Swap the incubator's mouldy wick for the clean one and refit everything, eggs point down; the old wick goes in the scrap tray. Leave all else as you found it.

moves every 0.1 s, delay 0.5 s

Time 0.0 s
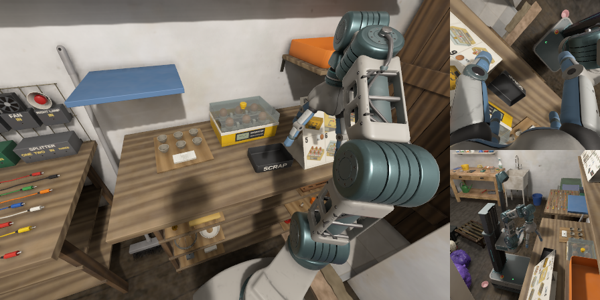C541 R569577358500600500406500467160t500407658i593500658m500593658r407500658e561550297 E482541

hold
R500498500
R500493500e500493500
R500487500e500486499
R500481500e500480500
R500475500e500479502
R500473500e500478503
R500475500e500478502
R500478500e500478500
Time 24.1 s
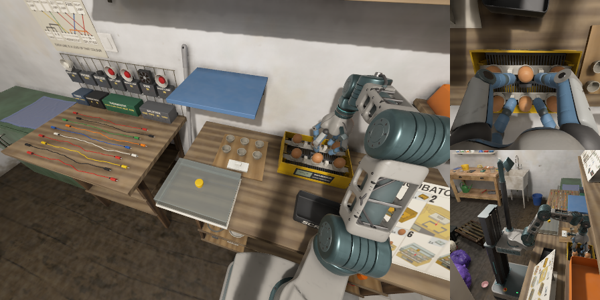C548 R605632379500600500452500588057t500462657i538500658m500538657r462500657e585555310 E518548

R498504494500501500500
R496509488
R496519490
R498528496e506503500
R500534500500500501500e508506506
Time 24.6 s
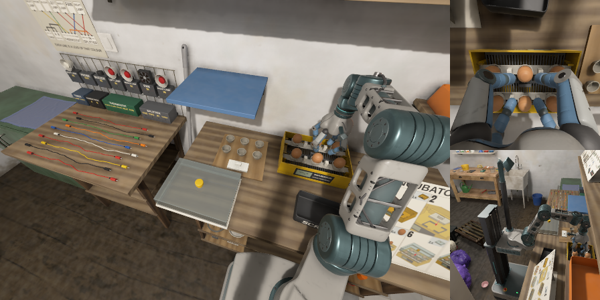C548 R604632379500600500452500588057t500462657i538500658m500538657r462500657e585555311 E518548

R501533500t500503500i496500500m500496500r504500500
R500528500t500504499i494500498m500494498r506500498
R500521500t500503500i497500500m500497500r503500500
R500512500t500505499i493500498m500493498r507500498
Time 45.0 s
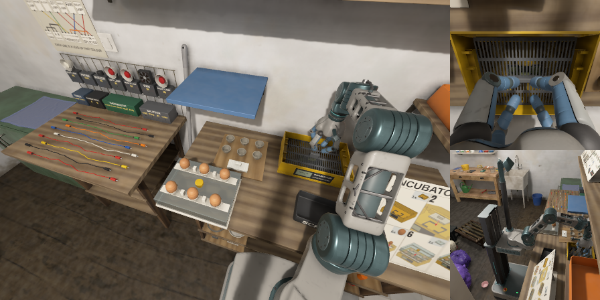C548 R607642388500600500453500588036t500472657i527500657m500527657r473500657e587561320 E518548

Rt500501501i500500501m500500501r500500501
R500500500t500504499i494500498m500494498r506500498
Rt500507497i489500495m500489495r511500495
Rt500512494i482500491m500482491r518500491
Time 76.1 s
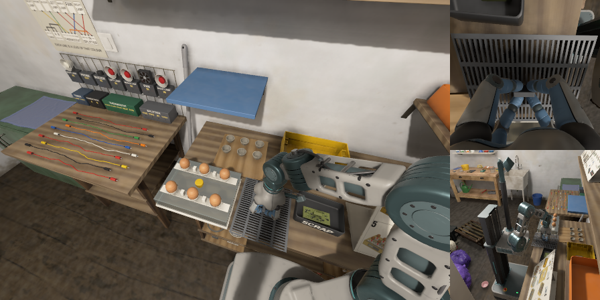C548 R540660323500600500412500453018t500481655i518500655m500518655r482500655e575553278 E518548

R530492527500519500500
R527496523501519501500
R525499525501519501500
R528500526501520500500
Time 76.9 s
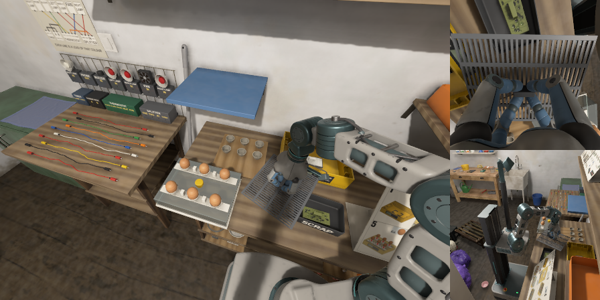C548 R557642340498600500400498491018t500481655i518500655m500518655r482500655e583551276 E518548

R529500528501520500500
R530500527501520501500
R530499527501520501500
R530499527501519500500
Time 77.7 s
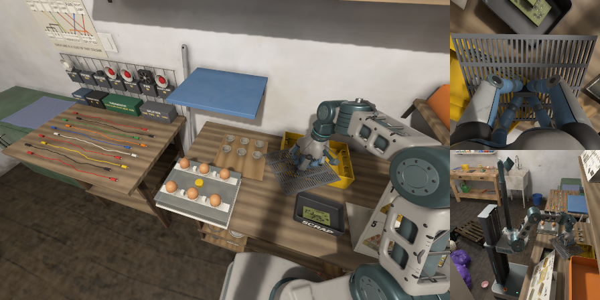C548 R582642364497600503412496548018t500481655i518500655m500518655r482500655e589557291 E518548

R528503527501515500500
R525503523501517500500
R520503518501515500500
R515502514501511500500
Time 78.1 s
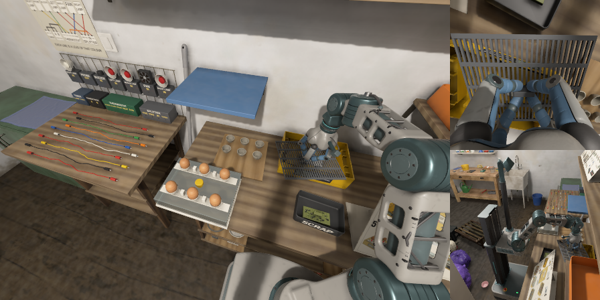C548 R593642374496600504429495570018t500481655i518500655m500518655r482500655e592562300 E518548

R508501508
hold
R500499500500500500500
hold
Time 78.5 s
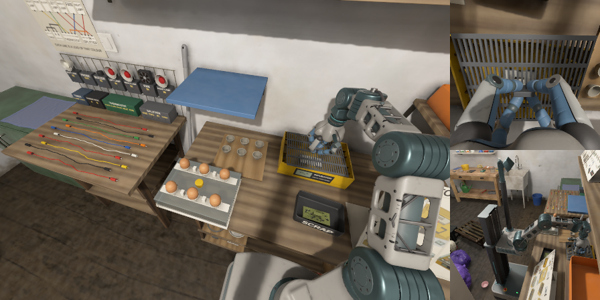C548 R604643385497600505447494585018t500481655i518500655m500518655r482500655e596567310 E518548

R500500500
hold
Rt500507497i482500490m501484491
hold
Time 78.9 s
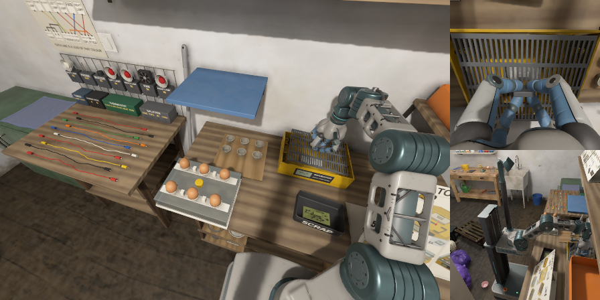C548 R607643388497600506453493588018t500481655i518500655m500518655r482500655e598569313 E518548

Rm501484491
Rm501484491
Rm501484491
R498499501501499500500m501484491
R497499502501498500500m501484491
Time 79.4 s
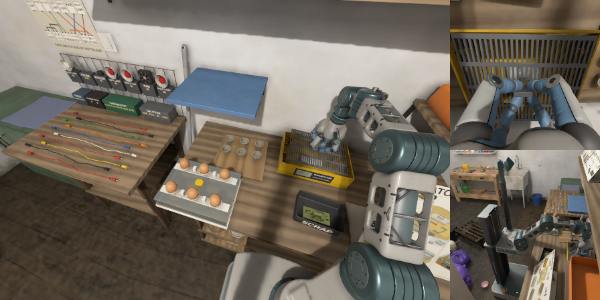C548 R607644388497600506453494588018t500481655i518500655m500518655r482500655e598569313 E518548

R498500501m501484491
R499503500m501484491
R499508497m501484491
R499512495m502484491
R502514496m502484491
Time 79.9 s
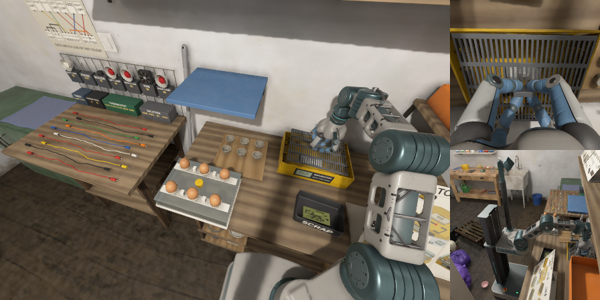C548 R606643388497600506452493588018t500481655i518500655m500518655r482500655e598569313 E518548

R505515498499500499500m502484491
R502516501497500499500m502484491
R499517503495500498500m502484491
R499515503496500498500m502484491
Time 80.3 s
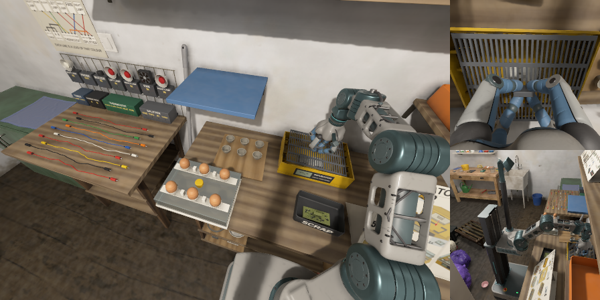C548 R606646388497600506452493587018t500481655i518500655m500518655r482500655e598569313 E518548

R499511502498500499500m502484491
R499505500m502484491
Rm502484491
Rm502484491
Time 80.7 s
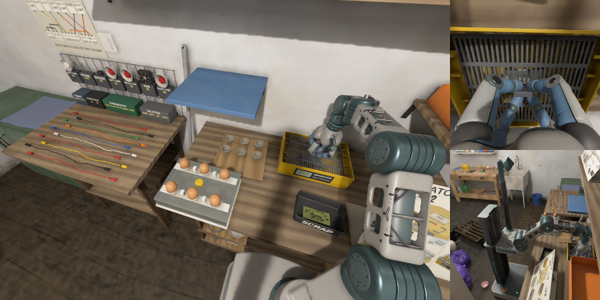C548 R607653387498600504452496587018t500481655i518500655m500518655r483500655e598571314 E518548

Rm502484491
R500501500t500505498i486500493m501488494r511500495
Rt500502499i495500498m501496498r504500498
Rt500499500i501500500m500501500r499500500
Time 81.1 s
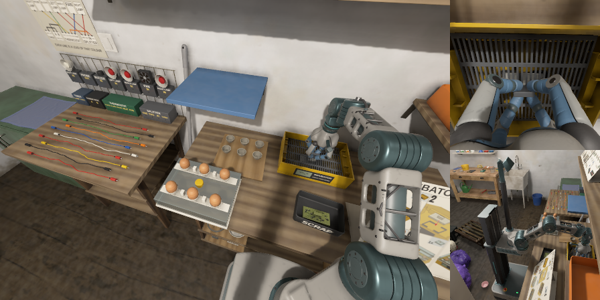C548 R607656388499600501452499587018t500481655i518500655m500518655r483500655e597574318 E518548

Rt500497500i503500500m500503500r497500500
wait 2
R500498500
R500482500
R497466499t500493501i507500501m500507501r493500501
R483463490t500486502i515500502m500515502r485500502e493486486
R468472480499500500500t500487502i515500502m500515502r485500502
R458482473t500491501r489500501
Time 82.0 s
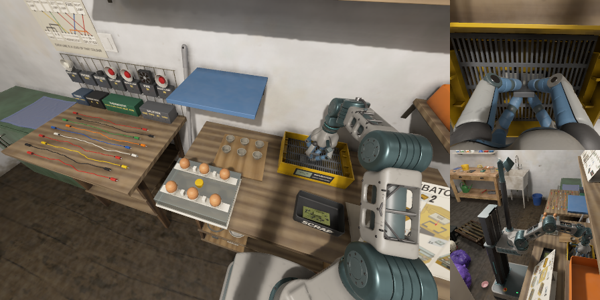C548 R607657388499600501451499587024t500478655i521500655m500521655r479500655e596574318 E518548

R453489472m500505501r494500501
R450493472i503500500m500503500
R450493473t500499500
R449493475
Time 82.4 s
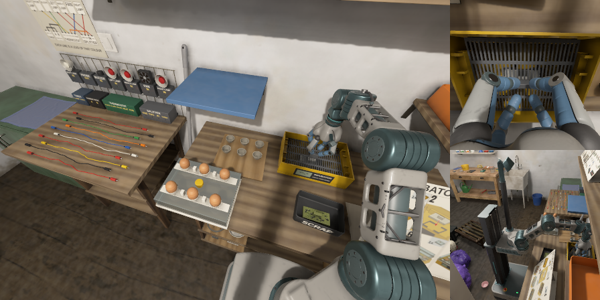C548 R604646386499600501452499587037t500471656i527500656m500527656r473500656e595570315 E518548

R448494477
R447494478
R447493479
R447493482
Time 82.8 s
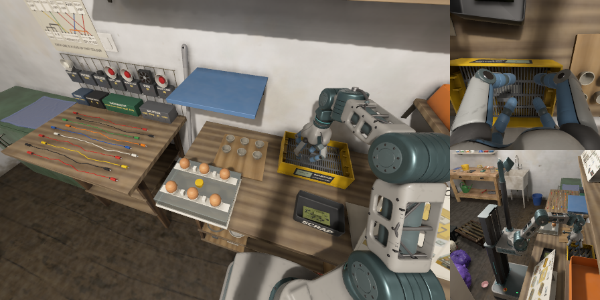C548 R585640375500600501451499587056t500462657i537500657m500537657r463500657e588561303 E518548

R446493484
R445494487
R445493490500500500500e478503506
R444494493e476505510
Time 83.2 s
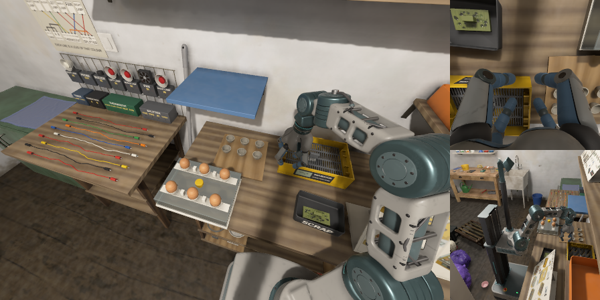C548 R563637364500600501451499587058t500462657i539500657m500538657r462500658e581556295 E518548

R444494495e474506513
R444496499
R444497503
R444498507
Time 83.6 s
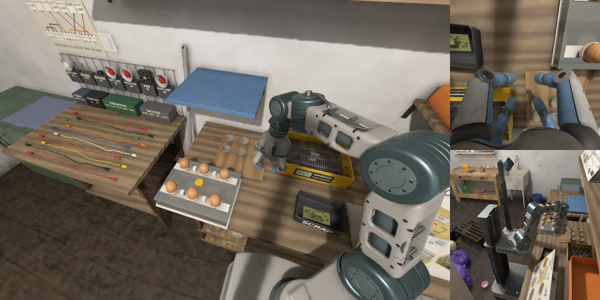C548 R541634357500600500452500587058t500462657i539500657m500538657r462500658e574554294 E518548

R444498509
R446497512
R449497514
R459499512
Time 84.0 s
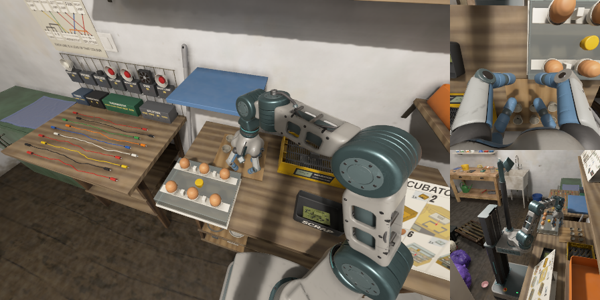C548 R517632354500600500452500588058t500462657i539500657m500538657r462500658e562556299 E518548

R471499509
R486499504e487509507
Re498505501
R501500500
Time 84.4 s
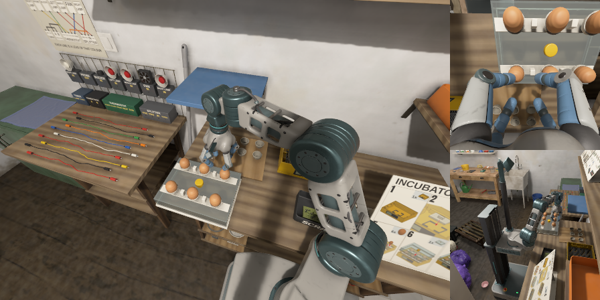C548 R493630357500600500452500588058t500462657i539500657m500538657r462500658e546561308 E518548

hold
hold
hold
hold
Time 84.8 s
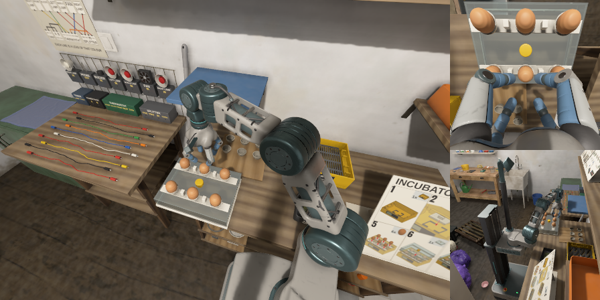C548 R480630361500600500452500588058t500462657i539500657m500539657r462500658e535566314 E518548

R497503493499501500500
R495509488
R497519491
R499528496
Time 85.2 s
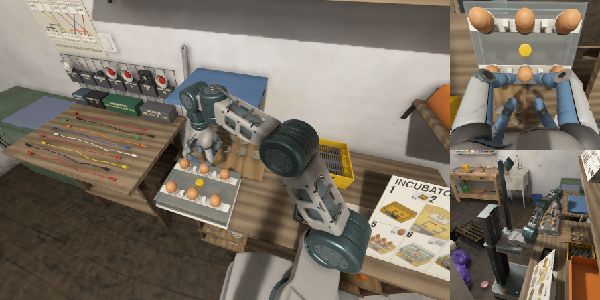C548 R480631361500600500452500588058t500462657i539500657m500539657r462500658e535567314 E518548

R500533500
R500533500t500504500i496500500m500496500r503500500
R501528500t500503499i494500498m500494498r507500498
R501522500t500503500i496500500m500497500r503500500
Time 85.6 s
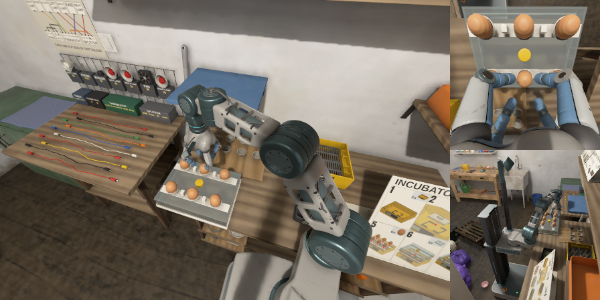C548 R479633358500600500452500588058t500462657i539500657m500539657r462500658e535567313 E518548

R500512499t500504499i493500498m500493498r508500498
Rt500500501i500500501m500500501r499500501
R500500500t500504499i493500498m500493498r507500498
Rt500507498i489500497m500489497r513500496
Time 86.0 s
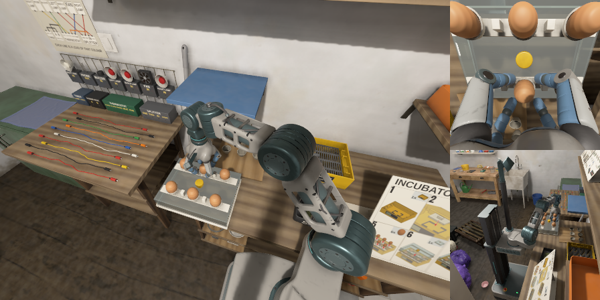C548 R479647358500600499452501588054t500464657i537500657m500537657r463500658e535569314 E518548

Rt500512496i482500493m500482493r520500492
Rt500511496i482500493m500482493r520500492
Ri482500492m500482492r520500491
hold
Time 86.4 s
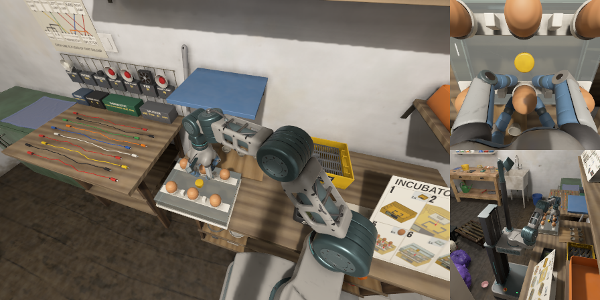C548 R479651358500600500452500588047t500466657i532500656m500532656r468500657e534571314 E518548

R501496500
R503492500
R514486499
R527482499501500499500
R542485499
R551492498501500500500
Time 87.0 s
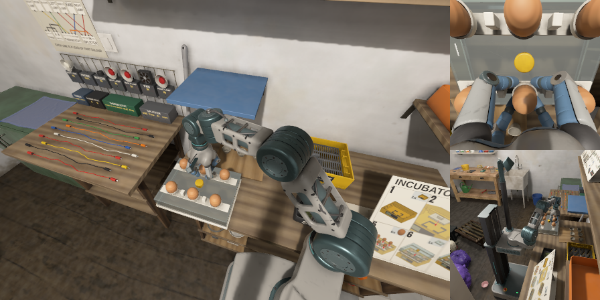C548 R479651358500600500452500588038t500471655i528500656m500528655r471500656e534571314 E518548

R556496500501500500500
R556496501501500499500e534491483
R555497503501501499500
R555497505501501499500
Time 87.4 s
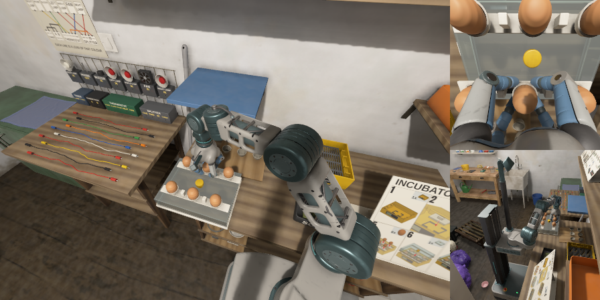C548 R485647358500600500452500588038t500471655i528500656m500528655r471500656e539568312 E518548

R555496507501500499500
R555497509501500499500
R555497510501500499500
R555497512
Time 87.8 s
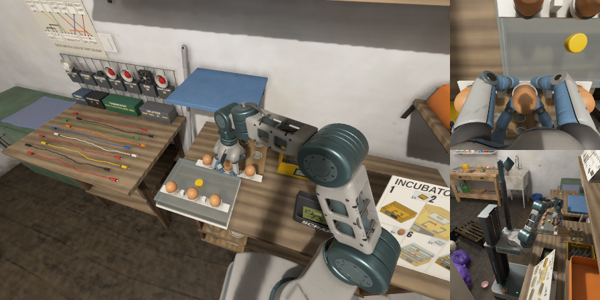C548 R507644358500600502452498588038t500471655i528500656m500528655r471500656e554562305 E518548

R553498513501500499500
R553498515
R553499517502501499500
R552499519
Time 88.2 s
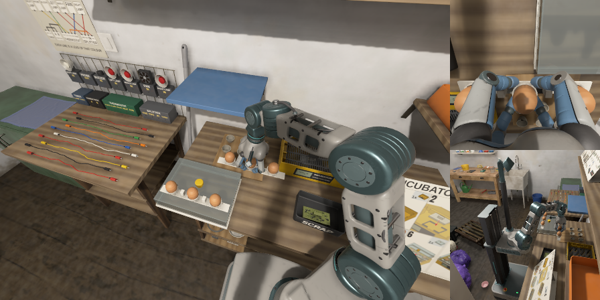C548 R530643361501600504452497588038t500471655i528500656m500528655r471500656e566558300 E518548

R551499520502500499500e517509508
R550499522
R550499523502500499500
R549499526
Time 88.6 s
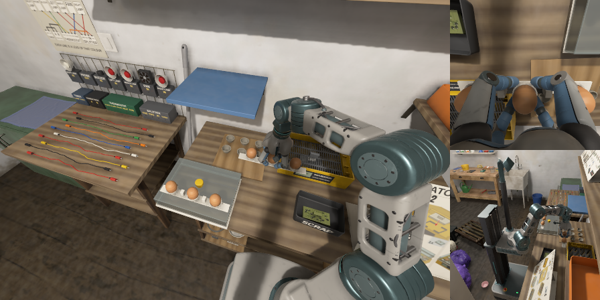C548 R553642367502600505452496588038t500471655i528500656m500528655r471500656e576557299 E518548

R548500527
R548500528502501499500
R545502529
R542504528502500499500
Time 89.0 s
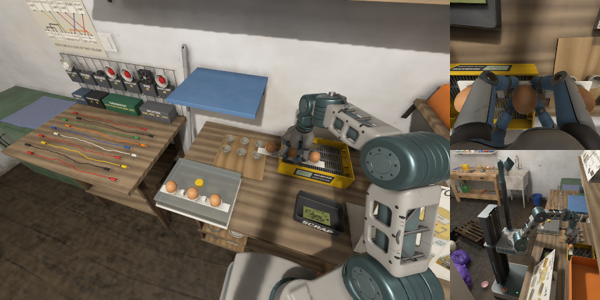C548 R575642376502600507453495588038t500471655i528500656m500528655r471500656e583561302 E518548

R533505524502500499500
R523504517
R511501509
R503500503
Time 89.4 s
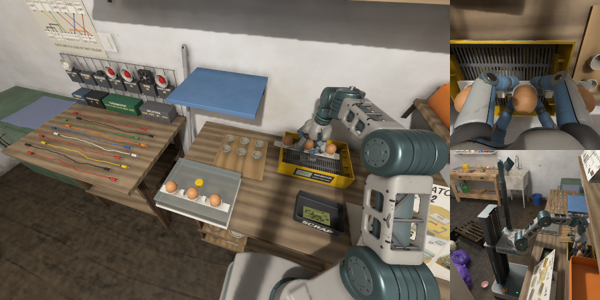C548 R596642388503600509453494588038t500471655i528500656m500528655r471500656e590566311 E518548

hold
hold
hold
hold
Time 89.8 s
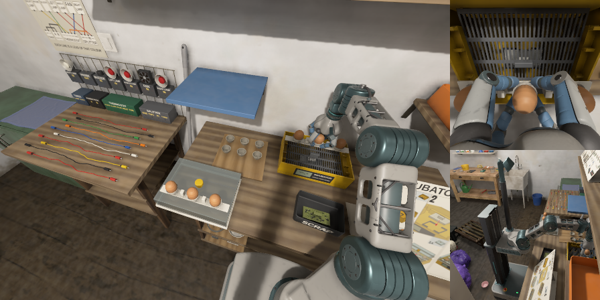C548 R610644398503599510453492588038t500471655i528500656m500528655r471500656e595573321 E518548

hold
R499501502
R499503503
R499508503
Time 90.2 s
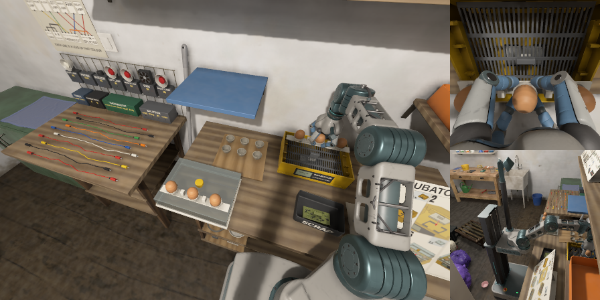C548 R611645399504599511453492588038t500471655i528500656m500528655r471500656e595573321 E518548

R499511501
R500510500
R500506499
R499503495
R497502493499499501500
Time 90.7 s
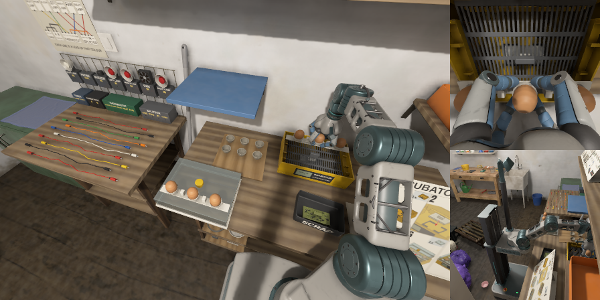C548 R611645400504599511453492588038t500471655i528500656m500528655r471500656e595574322 E518548

R499502497496499502500
R501505502493500502500
R501507504492500502500
R501506504493500502500
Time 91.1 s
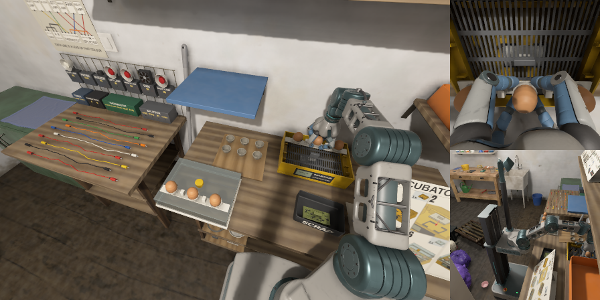C548 R611650400504599511453492588038t500471655i528500656m500528655r471500656e595575322 E518548

hold
hold
R500500500500500500500
hold
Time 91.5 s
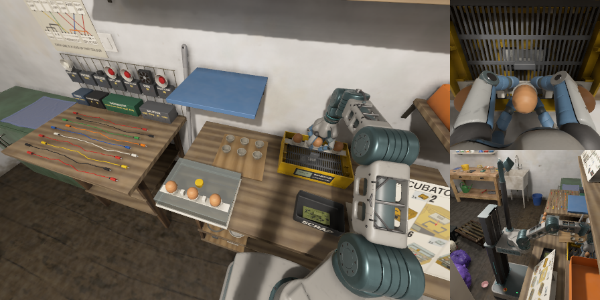C548 R610651399502600506452496588038t500471655i528500656m500528655r471500656e595577325 E518548

hold
R500501500t500507498i486501495m500487495r515501494
Rt500502499i495500498m500496498r505500498
Rt500499500i501500500m500501500r499500500
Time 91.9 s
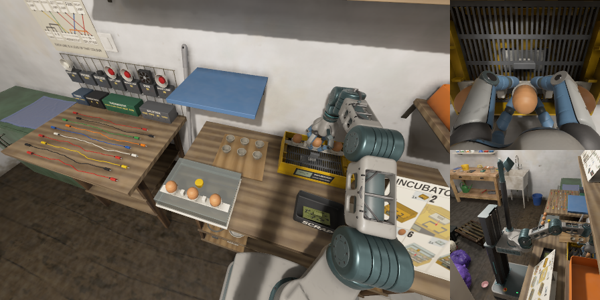C548 R610653400500600500453500588038t500471655i528500656m500528655r471500656e595580330 E518548

Rt500497500i503500500m500503500r497500500
Rt500495500i505500500m500505500r495500500
Rt500492501i508500501m500508501r492500501
hold
Rt500496501i505500501r495500501
R500499500t500498501i503500501m500503501e502505500
R500493500e501501498
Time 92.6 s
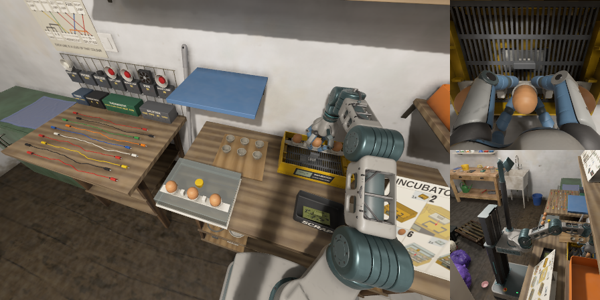C548 R610653400500600500453500588042t500469656i530500656m500530656r469500656e595581330 E518548

R500486499502500499500r499500500
R500476499504500499500
R500470499504500498500
R500464499505500498500
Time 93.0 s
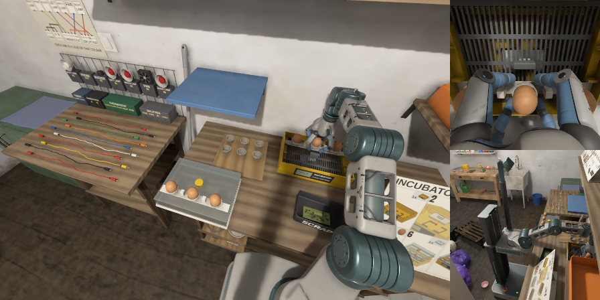C548 R610653400500600499452500588057t500462657i537500657m500537656r462500657e595581330 E518548

R496463498505500498500t500501500i499500500m500499500r501500500
R484468488504500498500
R469478479503500499500
R459488472501500500500
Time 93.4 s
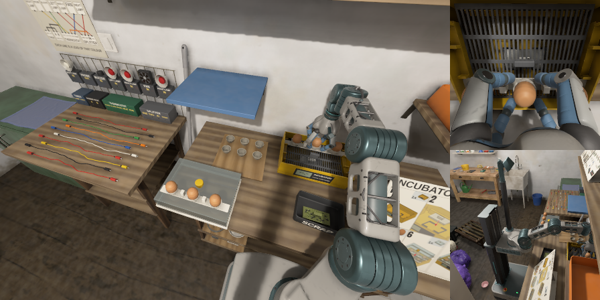C548 R610648400501600502452498588059t500461657i539500657m500539657r461500657e595579328 E518548

R456496469499500501500e488484469
R454500470497500502500i501500500
R453500470495500503500
R453500470494500503500
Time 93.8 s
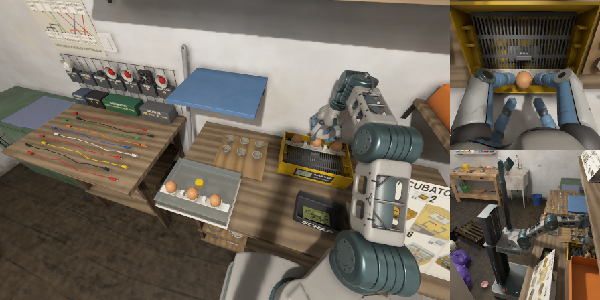C548 R608633398504600509452494588058t500461657i538500657m500538657r461500657e592570321 E518548

R453501470493500502500
R453500471494500502500
R452500472496500502500
R452500472497500501500
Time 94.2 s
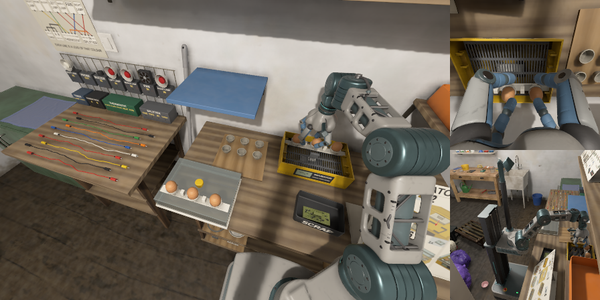C548 R590630385503599510453493588058t500462657i538500657m500538657r462500657e587562307 E518548

R452500472
R451500474
R450500474
R450500475
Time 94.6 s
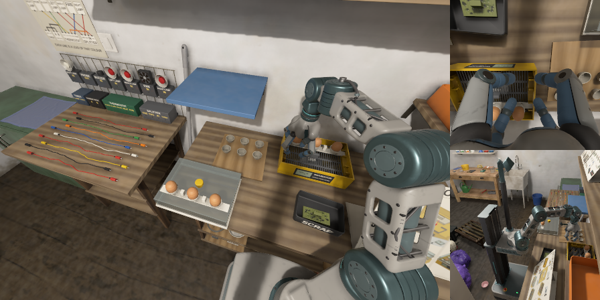C548 R570630372501600502453499588058t500462657i539500657m500538657r462500657e582558300 E518548

R450500476
R449500478
R449500479e482504501
R449500480
